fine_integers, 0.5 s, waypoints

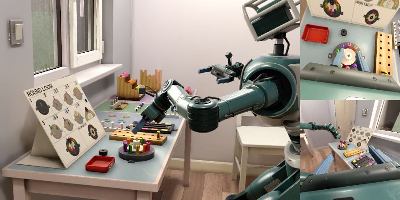R 327 -253 989, 51 86 -7, 83 -47 28, 110. L 506 235 844, 64 1 -77, 1 -100 0, 37. Base. Camera 20 1576 1259, 30 -93 -21, -95 -32 2
32672,-25301,98912,-15747,-12200,-17293,11000,50643,23488,84400,-29491,-192,-10639,3693,0,0,0

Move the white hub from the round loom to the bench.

32675,-25305,98910,-15747,-12199,-17292,11000,50814,23482,79554,-29493,-198,-10622,3693,-7,2,0
